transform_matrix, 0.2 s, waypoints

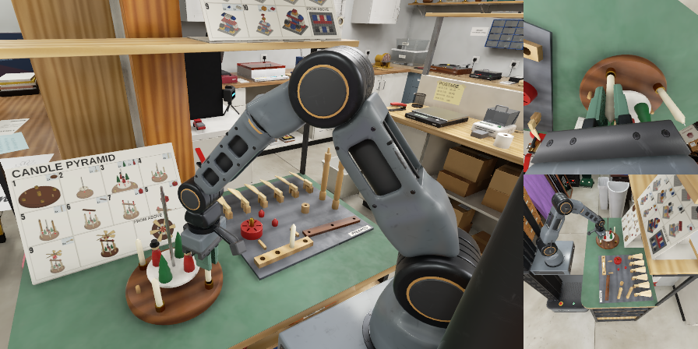R 418 248 114, 1 0 -100, -58 82 0, 13. Base. Camera -103 389 622, 78 -42 -47, -47 -88 2
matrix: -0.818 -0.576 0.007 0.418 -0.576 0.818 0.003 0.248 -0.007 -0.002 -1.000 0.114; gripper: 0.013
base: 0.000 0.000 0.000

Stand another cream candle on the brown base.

matrix: -0.815 -0.580 0.002 0.418 -0.580 0.815 -0.002 0.248 0.000 -0.002 -1.000 0.104; gripper: 0.009
